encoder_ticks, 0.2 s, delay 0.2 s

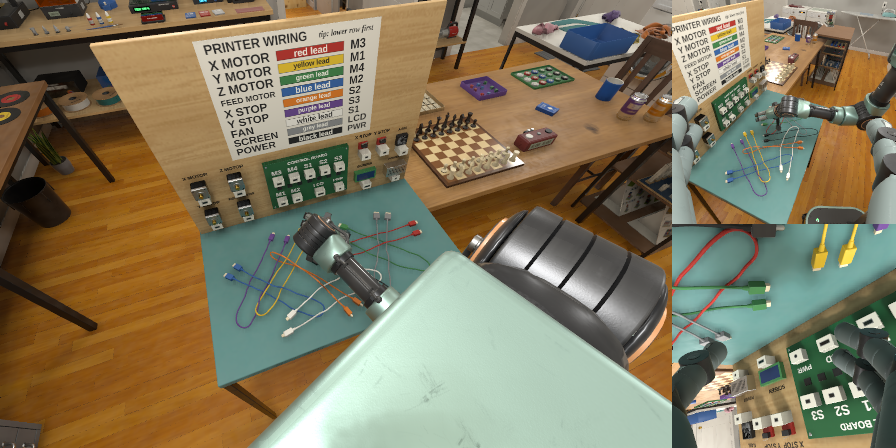R joints -3 6 104 -27 -74 -21, 505 -388 135, 44 -52 -73, 86 47 19, 84, tips 0 -54 146, 12 47 147, -12 47 147. L joints -15 147 116 45 66 148, 432 129 611, 0 -96 -29, -100 0 0, 126, tips 0 75 145, 12 -74 147, -12 -74 147. Torso joints 848. Base. Camera 108 -50 803, 45 -43 -78, -68 -73 0
2016,2120,3228,1740,1211,1811,84,0,-54,146,12,47,147,-12,47,147,1878,3716,3371,2557,2801,3727,126,0,75,145,12,-74,147,-12,-74,147,848,0,0,2048

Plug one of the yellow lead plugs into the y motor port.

2229,2064,2937,1586,1107,2079,55,0,-41,146,12,28,147,-12,28,147,1883,3712,3376,2554,2798,3728,126,0,75,145,12,-74,147,-12,-74,147,848,0,0,2048
